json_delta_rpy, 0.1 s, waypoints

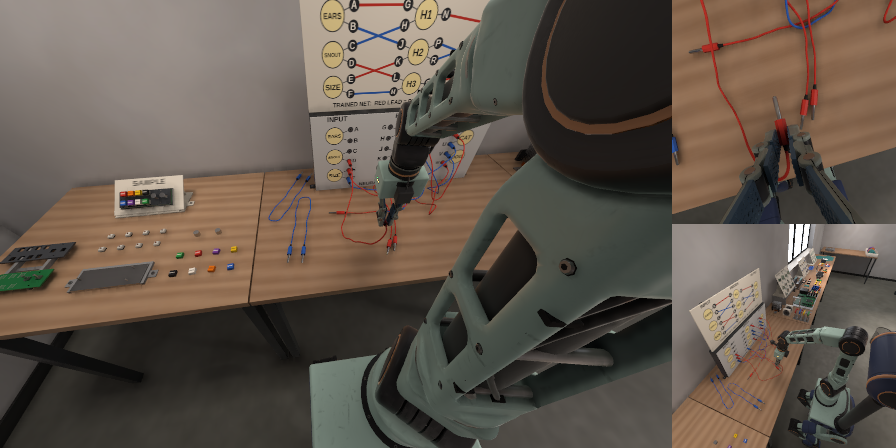R 404 -64 152, 17 -1 -99, -5 -100 0, 13. Base. Head -7 47. Camera -1 125 592, 67 -9 -73, -13 -99 0

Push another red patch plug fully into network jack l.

{"arm": {"position": {"x": 79.4, "y": -10.2, "z": 50.0}, "rotation": {"roll": 0.5, "pitch": -4.4, "yaw": 1.2}, "grip": 0.00}, "base": {"forward": -0.4, "left": -0.2, "turn_left": 0.0}, "head": {"pan": 0.0, "tilt": -0.8}}
